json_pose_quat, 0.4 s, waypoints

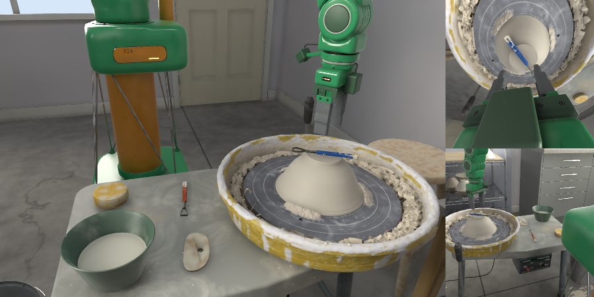R 639 406 709, -1 1 -100, 56 -83 -1, 58. Camera 1195 17 966, -86 24 -44, 26 96 1
{"arm": {"position": [0.639, 0.406, 0.709], "rotation": [0.005, -0.956, -0.292, 0.005], "gripper": 0.058}}

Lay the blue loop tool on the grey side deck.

{"arm": {"position": [0.644, 0.406, 0.706], "rotation": [0.004, -0.956, -0.292, 0.001]}}
